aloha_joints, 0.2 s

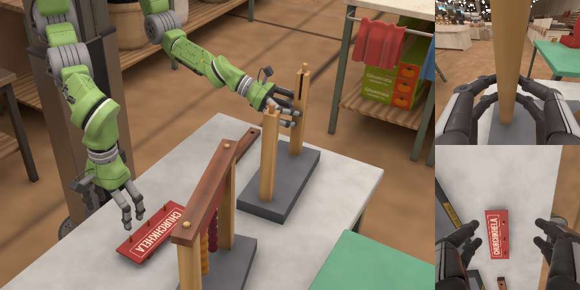R joints 32 -18 78 44 133 130 -79, 434 -420 138, 0 0 -100, -100 0 0, 96, tips 18 -56 146, 18 56 147, -18 56 147, -18 -56 147. L joints -19 -30 50 69 -45 -35 157, 616 119 165, 95 10 -30, 11 -99 0, 23, tips 19 19 146, 18 -20 146, -18 -20 146, -18 19 145. Torso joints 722. Base. Camera 1057 -936 873, -45 67 -59, 83 55 -1
[-0.336, -0.519, 0.874, 1.212, -0.793, -0.610, 2.747, 0.18, 0.019, 0.019, 0.146, 0.018, -0.020, 0.146, -0.018, -0.020, 0.146, -0.018, 0.019, 0.145, 0.566, -0.318, 1.358, 0.766, 2.329, 2.266, -1.379, 0.76, 0.018, -0.056, 0.146, 0.018, 0.056, 0.147, -0.018, 0.056, 0.147, -0.018, -0.056, 0.147, 0.722, 0.000, 0.000, 0.000]

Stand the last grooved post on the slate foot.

[-0.335, -0.517, 0.871, 1.209, -0.794, -0.609, 2.748, 0.07, 0.019, -0.012, 0.129, 0.018, 0.023, 0.120, -0.018, 0.023, 0.120, -0.018, -0.022, 0.120, 0.565, -0.316, 1.357, 0.764, 2.330, 2.266, -1.379, 0.76, 0.018, -0.056, 0.146, 0.018, 0.056, 0.147, -0.018, 0.057, 0.147, -0.018, -0.057, 0.147, 0.722, 0.000, 0.000, 0.000]
